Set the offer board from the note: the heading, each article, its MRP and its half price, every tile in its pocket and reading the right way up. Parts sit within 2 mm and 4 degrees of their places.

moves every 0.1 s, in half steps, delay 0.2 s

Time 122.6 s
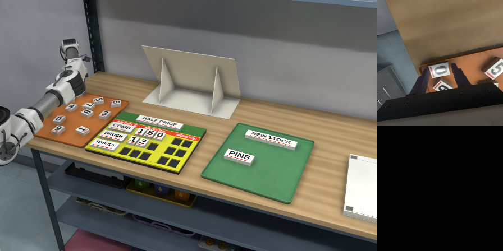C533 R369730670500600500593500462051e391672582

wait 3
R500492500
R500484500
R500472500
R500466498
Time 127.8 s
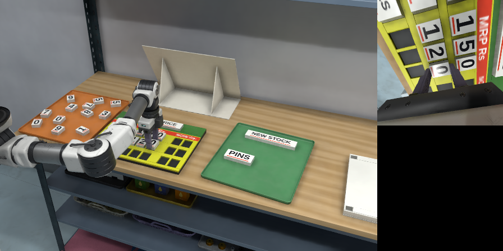C533 R466727559500600500536500593045e437676475

hold
hold
R500500500502500500500
hold
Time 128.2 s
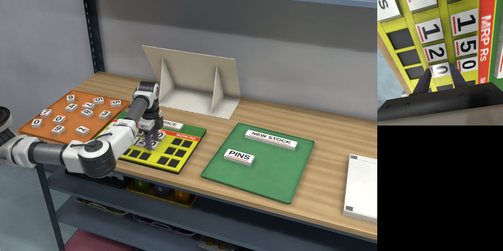C533 R466728559500600499536501593045e437677475

R500502500500500500514
R500502502500500500509
hold
R500500500500500500500
hold
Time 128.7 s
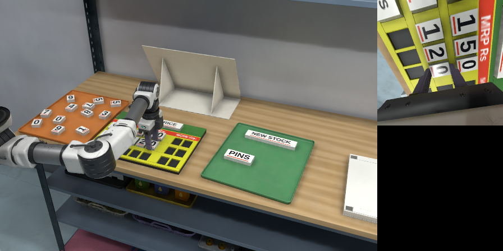C533 R466728559500600500537500593045e437677474

R500500500
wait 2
R500494500
R500484500
R500474500
